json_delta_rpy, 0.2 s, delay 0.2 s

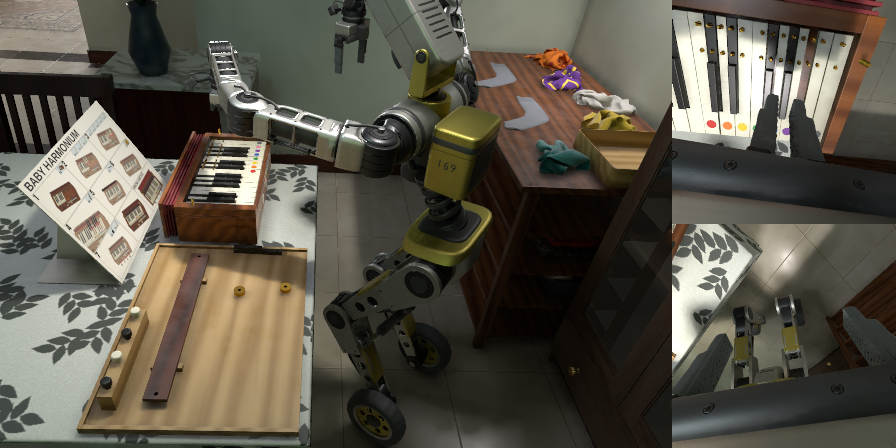R 370 -162 334, 0 0 -100, 0 -100 0, 110. L 570 157 183, 1 0 -100, 50 -87 1, 13. Base. Camera -385 1056 824, 42 -68 -60, -82 -57 6

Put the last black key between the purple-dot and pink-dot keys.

{"left": {"position": {"x": -25.2, "y": 18.5, "z": 31.0}, "rotation": {"roll": -0.3, "pitch": -1.5, "yaw": -16.9}, "grip": 0.15}}
